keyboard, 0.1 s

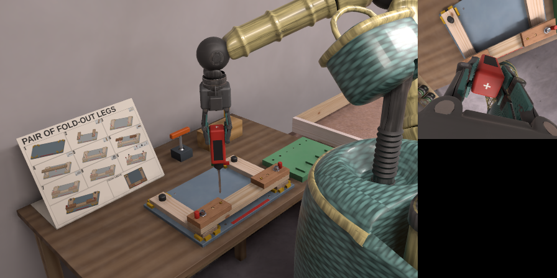R -8 569 1127, 0 100 0, 100 0 3, 42. Camera 862, -2 46 89, 100 5 0

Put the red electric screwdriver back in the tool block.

> a1 r4 w22 e2 x10
